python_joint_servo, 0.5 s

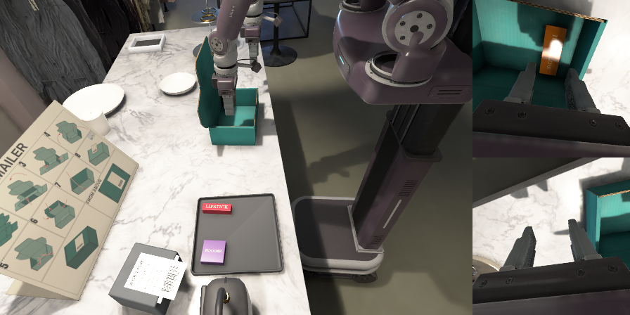R joints 6 25 36 101 -2 17 -4, 399 -229 159, 0 -1 -100, 2 100 -1, 51. L joints -22 44 29 79 0 27 21, 463 27 120, 1 -1 -100, 0 100 -1, 46. Torso joints 936. Base. Camera 325 761 663, 13 -68 -73, -99 -10 -8
right.servo_j([0.113, 0.435, 0.626, 1.771, -0.026, 0.302, -0.066])
right.gripper.move(0.051)
left.servo_j([-0.381, 0.768, 0.510, 1.374, 0.007, 0.479, 0.374])
left.gripper.move(0.046)
torso.move(0.936)
base.move(0.000, 0.000, 0.000)

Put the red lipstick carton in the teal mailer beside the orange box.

right.servo_j([0.112, 0.434, 0.626, 1.773, -0.027, 0.301, -0.064])
left.servo_j([-0.176, 0.625, 0.579, 1.528, 0.001, 0.377, 0.174])
